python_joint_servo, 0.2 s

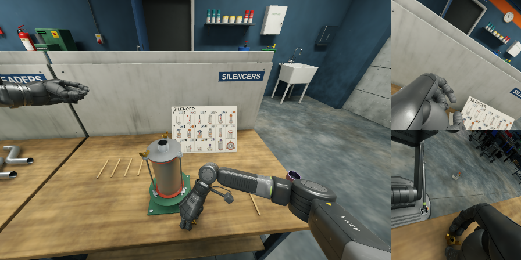R joints 62 27 -81 92 97 -72 -74, 353 -21 15, 1 0 -100, -66 75 0, 27, tips 15 26 124, 24 68 125, 6 68 125, -10 40 66, -21 39 59. L joints 61 45 -6 88 76 -72 61, 591 313 469, 32 -88 -34, -94 -34 0, 7, tips 18 -31 107, 18 -63 108, 7 -44 74, -10 -40 66, -22 -39 59. Torso joints 279. Base. Head -5 31. Camera 108 -6 627, 82 -7 -56, -9 -100 1
right.servo_j([1.075, 0.471, -1.410, 1.614, 1.694, -1.262, -1.290])
right.gripper.move(0.027)
right.move_thumb(0.015, 0.026, 0.124)
right.move_index(0.024, 0.068, 0.125)
right.move_middle(0.006, 0.068, 0.125)
right.move_ring(-0.010, 0.040, 0.066)
right.move_little(-0.021, 0.039, 0.059)
left.servo_j([1.065, 0.792, -0.107, 1.544, 1.329, -1.257, 1.069])
left.gripper.move(0.007)
left.move_thumb(0.018, -0.031, 0.107)
left.move_index(0.018, -0.063, 0.108)
left.move_middle(0.007, -0.044, 0.074)
left.move_ring(-0.010, -0.040, 0.066)
left.move_little(-0.022, -0.039, 0.059)
torso.move(0.279)
base.move(0.000, 0.000, 0.000)
head.move(-0.087, 0.547)

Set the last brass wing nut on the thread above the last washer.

right.servo_j([1.074, 0.472, -1.410, 1.615, 1.693, -1.261, -1.289])
right.gripper.move(0.021)
right.move_thumb(0.015, 0.030, 0.124)
right.move_index(0.024, 0.065, 0.125)
right.move_middle(0.006, 0.065, 0.125)
left.move_thumb(0.017, -0.031, 0.107)
left.move_index(0.019, -0.064, 0.108)
left.move_little(-0.021, -0.040, 0.059)
head.move(-0.086, 0.547)
